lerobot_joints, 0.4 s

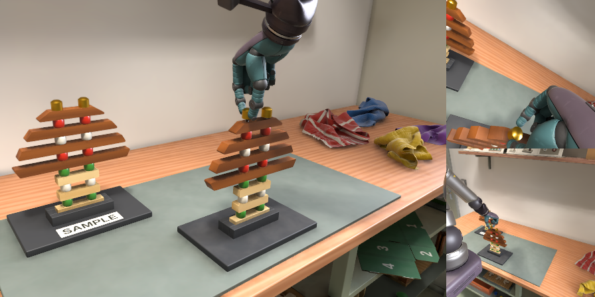R joints -67 30 -52 126 3 5 38, 468 107 249, 0 1 -100, 96 -26 -1, 11, tips 16 30 124, 15 66 125, 7 45 71, -10 41 63, -22 41 57. Torso joints 852. Base. Camera 29 537 394, 71 -62 -33, -64 -77 4
{"j1.pos": -66.8, "j2.pos": 29.6, "j3.pos": -51.7, "j4.pos": 125.7, "j5.pos": 2.5, "j6.pos": 5.2, "j7.pos": 38.1, "grip.pos": 11, "thumb_x.pos": 16.2, "thumb_y.pos": 29.7, "thumb_z.pos": 124.1, "index_x.pos": 15.2, "index_y.pos": 66.0, "index_z.pos": 124.8, "middle_x.pos": 6.9, "middle_y.pos": 44.8, "middle_z.pos": 71.0, "ring_x.pos": -10.1, "ring_y.pos": 41.2, "ring_z.pos": 63.4, "little_x.pos": -21.6, "little_y.pos": 40.8, "little_z.pos": 57.1, "t1.pos": 851.8, "forward.pos": 0.0, "left.pos": 0.0, "turn_left.pos": 0.0}

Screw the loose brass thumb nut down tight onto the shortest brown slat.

{"j1.pos": -66.8, "j2.pos": 29.6, "j3.pos": -51.7, "j4.pos": 125.7, "j5.pos": 2.5, "j6.pos": 5.2, "j7.pos": 38.1, "grip.pos": 1, "thumb_x.pos": 1.2, "thumb_y.pos": 37.2, "thumb_z.pos": 124.2, "index_x.pos": 28.7, "index_y.pos": 59.3, "index_z.pos": 124.8, "middle_x.pos": 6.8, "middle_y.pos": 44.8, "middle_z.pos": 70.2, "ring_x.pos": -10.2, "ring_y.pos": 41.1, "ring_z.pos": 63.2, "little_x.pos": -21.1, "little_y.pos": 40.9, "little_z.pos": 56.7, "t1.pos": 851.7, "forward.pos": 0.0, "left.pos": 0.1, "turn_left.pos": 0.0}
